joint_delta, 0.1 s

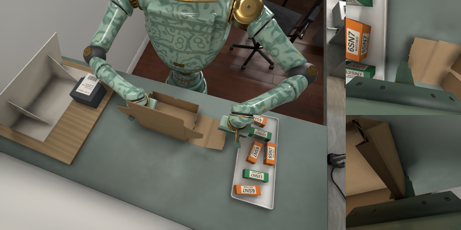R joints 71 20 -78 90 130 -125 115, 397 -68 25, -38 0 -92, -3 -100 2, 9. L joints 59 60 -59 109 108 -114 79, 442 325 48, 0 2 -100, -4 -100 -2, 0. Torso joints 323. Base. Camera 765 210 820, -40 -17 -90, -33 94 -4

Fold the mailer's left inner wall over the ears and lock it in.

R499490489469516493499497 L542484487519548466555505 B500500500
